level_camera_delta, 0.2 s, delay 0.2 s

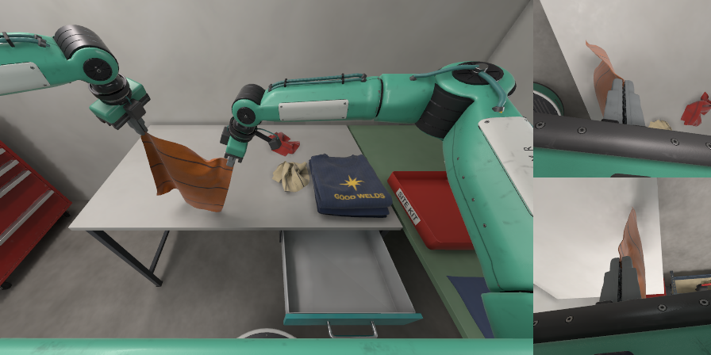R -108 387 453, -35 92 17, -10 14 -99, 2. L -344 287 471, -13 92 36, 43 -27 86, 2. Base. Head 0 45. Camera 1469, 0 71 70, 100 0 0

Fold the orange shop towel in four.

R513477487499496477499 L491527476488476485498 B500500500 E500500
